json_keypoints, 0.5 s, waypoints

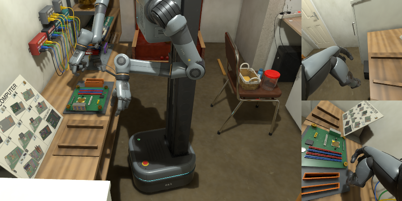R 480 -113 103, 0 0 -100, 71 71 0, 16, tips 17 24 108, 26 69 109, 6 44 75, -13 40 66. L 317 307 131, 37 6 -93, 23 -97 3, 45, tips 17 -3 123, 27 -86 121, 6 -44 75, -13 -40 66. Base. Camera 365 1248 872, -18 -78 -60, -97 23 0
{"right": {"points": [480.8, -113.1, 223.4, 467.6, -126.0, 103.5, 493.0, -100.6, 103.4], "thumb": [17.2, 23.7, 107.7], "index": [26.0, 68.7, 108.9], "middle": [5.6, 43.5, 74.5], "ring": [-13.1, 40.4, 66.4]}, "left": {"points": [273.0, 299.2, 242.6, 324.5, 275.2, 132.1, 309.3, 338.3, 130.4], "thumb": [17.0, -3.1, 123.0], "index": [27.2, -85.7, 121.4], "middle": [5.6, -43.5, 74.7], "ring": [-13.1, -40.4, 66.3]}, "base": [0.0, 0.0, 0.000]}

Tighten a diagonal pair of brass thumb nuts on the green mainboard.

{"right": {"points": [509.5, -81.2, 178.8, 497.3, -94.1, 58.8, 522.0, -67.8, 58.9], "thumb": [17.3, 23.4, 106.9], "index": [26.0, 68.6, 108.9], "middle": [5.6, 43.7, 74.0], "ring": [-13.3, 40.6, 65.9]}, "left": {"points": [336.7, 218.7, 214.9, 355.1, 199.2, 96.3, 358.1, 238.3, 96.8], "thumb": [17.1, -22.1, 107.6], "index": [25.9, -71.2, 108.8], "middle": [5.6, -43.6, 74.9], "ring": [-13.2, -40.4, 66.4]}}
